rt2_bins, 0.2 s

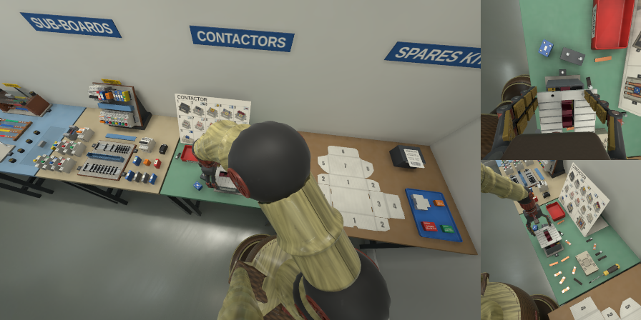R 291 482 128, 7 -1 -100, 95 30 6, 101. Camera 33 226 929, 43 20 -88, 43 -90 0

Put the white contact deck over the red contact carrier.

0 129 127 122 132 128 128 78
